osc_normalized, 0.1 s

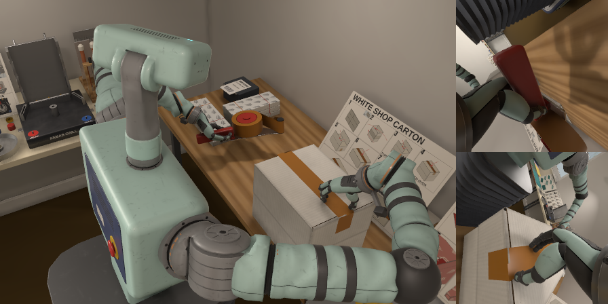R 473 -99 226, 19 17 -97, -58 81 3, 54, tips 12 6 104, 18 73 105, 3 72 105. L 441 415 123, 92 -19 -34, 28 93 23, 14, tips 21 -25 104, 17 -54 105, 4 -51 104. Base. Camera -132 -599 997, 38 67 -64, 87 -49 0

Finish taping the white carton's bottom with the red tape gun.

[0.000, 0.000, 0.000, 0.000, 0.000, 0.000, -0.24, 0.000, 0.000, 0.000, 0.000, 0.000, 0.000, 0.000, 0.000, 0.000, -0.022, 0.011, -0.075, -0.085, 0.117, 0.084, 1.00, 0.000, 0.000, 0.000, 0.000, 0.000, 0.000, 0.000, 0.000, 0.000, 0.000, 0.000, 0.000]
